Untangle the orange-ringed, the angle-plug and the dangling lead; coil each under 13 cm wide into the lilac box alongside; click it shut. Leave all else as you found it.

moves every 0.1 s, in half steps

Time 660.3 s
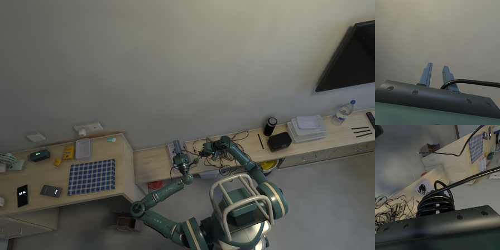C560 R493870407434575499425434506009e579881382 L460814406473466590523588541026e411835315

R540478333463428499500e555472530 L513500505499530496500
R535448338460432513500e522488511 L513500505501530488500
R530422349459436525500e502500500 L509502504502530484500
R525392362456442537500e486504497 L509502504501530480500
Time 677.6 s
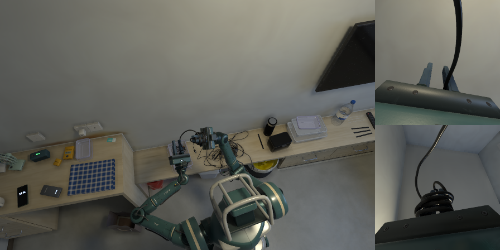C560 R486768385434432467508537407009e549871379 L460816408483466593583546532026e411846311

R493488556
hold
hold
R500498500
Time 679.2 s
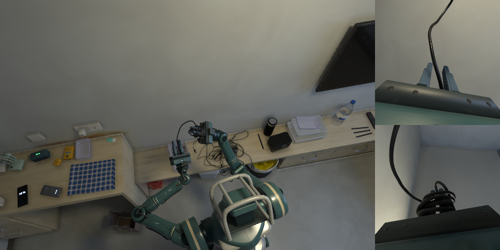C560 R484766396432429483498524403009e549870380 L459816407478466591583543536026e412847312

R481512571490530491500 L495500497500490502500
R466530642479558483500e523490522 L489500493500478502500
R464558674477570474500e515492516 L489500495496472507500
R469582663480568464500e495500497 L489498493495470513497
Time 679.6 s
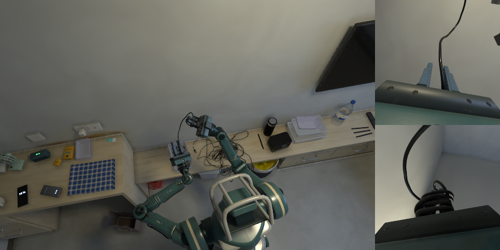C560 R479772418424437513470516406009e553869383 L458816406468466588576546546026e414847315

R473610646483560453500 L490496491491472519500
R478636626483554442500 L492498492491474520500e509484523
R485660603485544433500 L493498494488476524500
R492670574486532429500 L497496497486478525500
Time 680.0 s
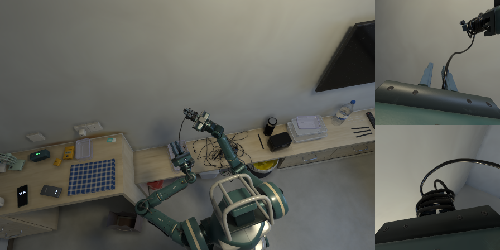C560 R474798445418472549444524421009e551871380 L456816405456466583559559555023e416845320

R502678542485520424500e536520505 L500496498485482529500
R507682512486508422500e547518509 L502498499484486531500
R517682479486494421500e553518511 L504496501482492531500
R522676450483480424500e550518508 L506496501482496531500
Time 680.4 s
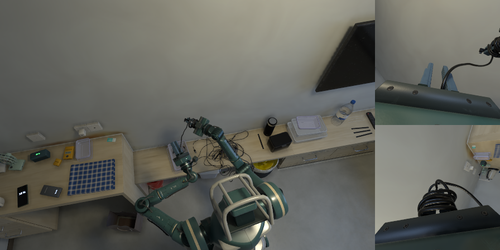C560 R475836448420522556458545421009e560875381 L456815405455466582538576552023e416841322

R530662419481468427500e548518505 L507496504484500533500
R534646393479458433500e545516503 L509498504484502533497
R538620369477448443500e540516497 L511496505487506530500
R542600350473440450500e532516493 L513496505489512528500
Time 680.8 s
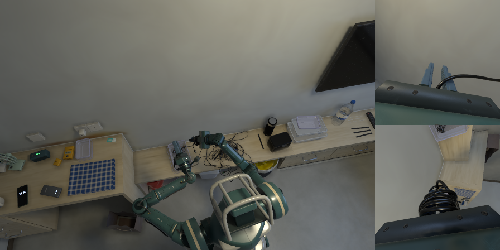C560 R482866428429565528503543410009e569880381 L458815406464466587519588543020e414836319

R544570334470432462500e523516489 L515496506492516523500
R542544335469432474500e520512493 L513498505494518515500
R526518391479454487500e513504499 L509500504496512507500
R510504457
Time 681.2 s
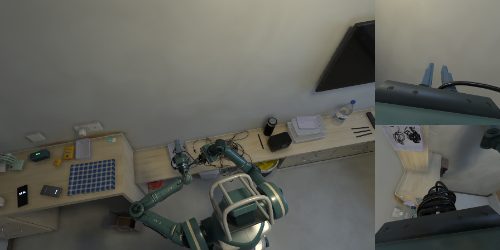C560 R490877398441580488547522414009e574882379 L460814407477466591512592537020e411833314

L500500500500502500500
hold
hold
hold
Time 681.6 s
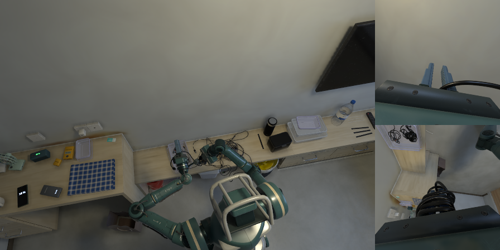C560 R490877397442580486548520415009e574882380 L461814406478466591513592537020e411833314

hold
hold
L500500502495492521500
L501502502490484541500
